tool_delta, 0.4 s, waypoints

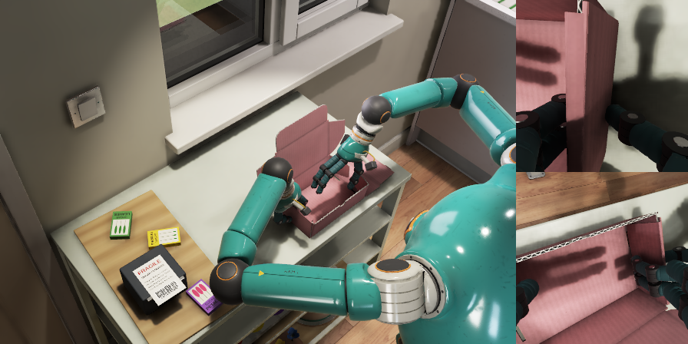R 231 1132 960, -35 89 -29, -79 -44 -42, 110, tips 0 -64 145, 12 63 147, -12 63 147. L 119 1212 918, 21 96 18, -71 28 -65, 6, tips 0 11 145, 12 -12 146, -12 -13 146. Base. Camera 1242, 2 75 66, 100 -2 0

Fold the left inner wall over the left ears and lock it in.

R519524541514496475501t500500501i500500500m500500500 L500499500500500500494t500499499i500504498m500503498 B500500500
